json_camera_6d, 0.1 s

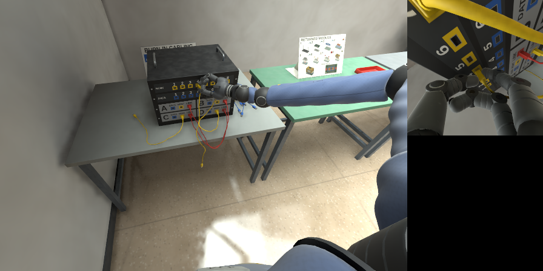R -19 -279 944, -77 -33 54, -28 94 17, 0, tips 0 -4 165, 15 22 176, -15 -25 119. Base. Head -14 46. Camera 1569, 0 -69 -72
{"arm": {"position": [-0.019, -0.279, 0.944], "rotation": [0.565, 0.020, 0.825, -0.284, 0.943, 0.171], "gripper": 0.000, "thumb": [0.000, -0.004, 0.165], "index": [0.015, 0.022, 0.176], "middle": [-0.015, -0.025, 0.119]}, "base": [0.000, 0.000, 0.000], "head": [-0.239, 0.806]}

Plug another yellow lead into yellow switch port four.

{"arm": {"position": [-0.020, -0.284, 0.948], "rotation": [0.565, 0.019, 0.825, -0.288, 0.941, 0.176], "gripper": 0.000, "thumb": [0.000, 0.004, 0.160], "index": [0.015, 0.000, 0.168], "middle": [-0.015, -0.025, 0.119]}, "base": [0.000, 0.000, 0.000], "head": [-0.238, 0.806]}
